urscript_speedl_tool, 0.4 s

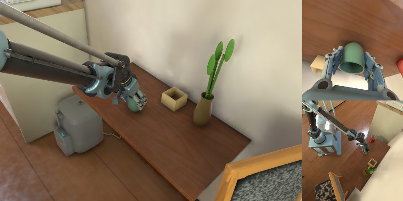R -21 643 763, 26 89 37, -81 0 58, 65. Camera 690, 5 64 76, 100 -7 0

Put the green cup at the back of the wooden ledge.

speedl(in_tool([-0.008, 0.000, -0.015, 0.00, 0.00, 0.00]), a=5)
rq_move(137)
